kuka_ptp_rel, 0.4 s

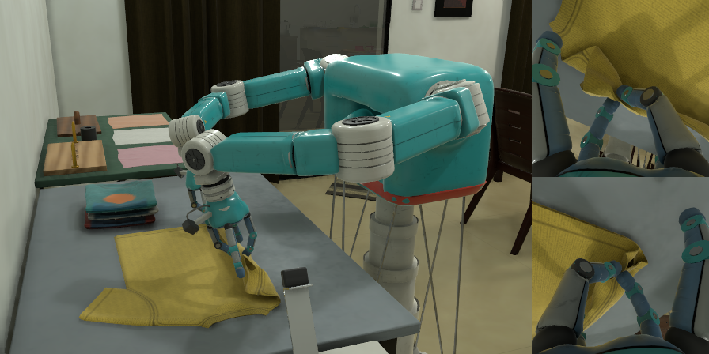R joints 78 27 -72 74 -85 89 77, 469 -69 42, -25 8 -97, -92 28 26, 0, tips 0 -8 121, 75 0 122, 0 4 118, -75 0 122. L joints 79 47 -75 80 -83 96 34, 488 236 72, -26 7 -96, 93 -24 -27, 0, tips 0 4 122, 75 0 122, 0 -9 122, -75 0 122. Torso joints 385. Base. Camera 741 1161 539, -30 -90 -31, -95 32 0

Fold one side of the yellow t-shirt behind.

R: PTP_REL {A1 -0.80, A2 -1.36, A3 0.89, A4 -5.58, A5 2.25, A6 0.20, A7 0.97}
L: PTP_REL {A1 0.88, A2 -6.91, A3 -2.14, A4 -12.74, A5 -1.20, A6 2.75, A7 -12.21}
L: GRIP(0.4)
